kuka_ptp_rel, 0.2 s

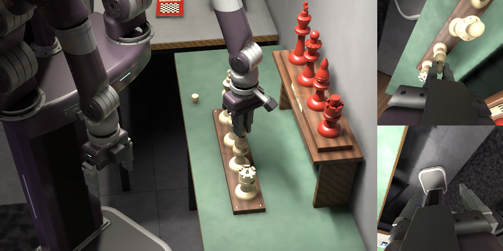R joints -8 14 25 128 0 12 8, 315 -152 202, 0 0 -100, 0 -100 0, 94. L joints 3 25 37 95 0 23 158, 426 209 159, 1 0 -100, 32 95 0, 17. Torso joints 803. Base. Camera 1049 -726 1163, -49 57 -66, 77 64 -2

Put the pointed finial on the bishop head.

L: PTP_REL {A1 0.04, A2 -0.47, A3 0.11, A4 0.48, A5 0.00, A6 -0.12, A7 -0.04}
L: GRIP(11.1)
